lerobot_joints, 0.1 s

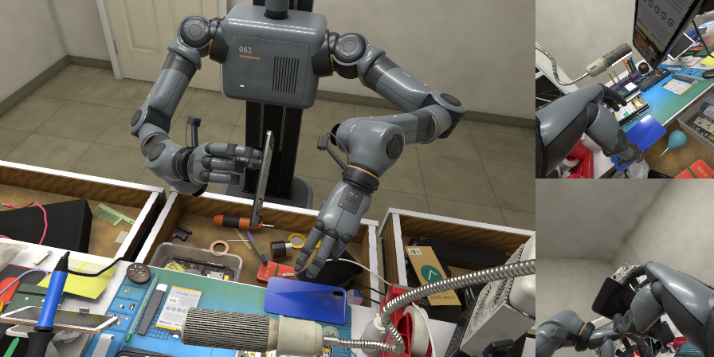R joints 42 25 -33 87 -13 20 119, 631 64 375, -1 100 3, 73 -2 68, 34, tips 17 16 120, 27 86 121, 6 46 63, -14 43 56. L joints 53 65 -40 107 61 -57 44, 678 181 232, 16 -23 -96, -96 18 -21, 84, tips 17 4 123, 28 -96 125, 6 -97 124, -13 -40 67. Torso joints 442. Camera 1085 138 767, -73 -9 -68, -17 98 6
{"right_j1.pos": 42.2, "right_j2.pos": 25.1, "right_j3.pos": -33.4, "right_j4.pos": 86.6, "right_j5.pos": -13.0, "right_j6.pos": 19.7, "right_j7.pos": 119.1, "right_grip.pos": 35, "right_thumb_x.pos": 16.6, "right_thumb_y.pos": 15.7, "right_thumb_z.pos": 119.5, "right_index_x.pos": 27.3, "right_index_y.pos": 86.2, "right_index_z.pos": 120.9, "right_middle_x.pos": 5.6, "right_middle_y.pos": 45.5, "right_middle_z.pos": 63.3, "right_ring_x.pos": -13.6, "right_ring_y.pos": 42.9, "right_ring_z.pos": 56.0, "left_j1.pos": 52.7, "left_j2.pos": 65.5, "left_j3.pos": -40.4, "left_j4.pos": 106.8, "left_j5.pos": 61.0, "left_j6.pos": -57.0, "left_j7.pos": 44.2, "left_grip.pos": 87, "left_thumb_x.pos": 16.6, "left_thumb_y.pos": 3.5, "left_thumb_z.pos": 123.4, "left_index_x.pos": 28.1, "left_index_y.pos": -96.4, "left_index_z.pos": 124.6, "left_middle_x.pos": 5.6, "left_middle_y.pos": -97.0, "left_middle_z.pos": 124.5, "left_ring_x.pos": -13.1, "left_ring_y.pos": -40.2, "left_ring_z.pos": 66.6, "t1.pos": 441.8}

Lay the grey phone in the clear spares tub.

{"right_j1.pos": 42.3, "right_j2.pos": 25.1, "right_j3.pos": -33.4, "right_j4.pos": 86.6, "right_j5.pos": -13.0, "right_j6.pos": 19.7, "right_j7.pos": 119.2, "right_grip.pos": 19, "right_thumb_x.pos": 18.2, "right_thumb_y.pos": 23.7, "right_thumb_z.pos": 115.8, "right_index_x.pos": 26.3, "right_index_y.pos": 68.1, "right_index_z.pos": 117.9, "right_middle_x.pos": 5.6, "right_middle_y.pos": 45.0, "right_middle_z.pos": 63.6, "right_ring_x.pos": -13.6, "right_ring_y.pos": 42.9, "right_ring_z.pos": 55.9, "left_j1.pos": 48.8, "left_j2.pos": 68.5, "left_j3.pos": -35.6, "left_j4.pos": 107.9, "left_j5.pos": 69.3, "left_j6.pos": -49.4, "left_j7.pos": 40.6, "left_grip.pos": 87, "left_thumb_x.pos": 16.7, "left_thumb_y.pos": 2.8, "left_thumb_z.pos": 123.5, "left_index_x.pos": 28.0, "left_index_y.pos": -96.3, "left_index_z.pos": 124.6, "left_middle_x.pos": 5.6, "left_middle_y.pos": -97.2, "left_middle_z.pos": 124.5, "left_ring_x.pos": -13.2, "left_ring_y.pos": -40.4, "left_ring_z.pos": 66.0, "t1.pos": 441.1}
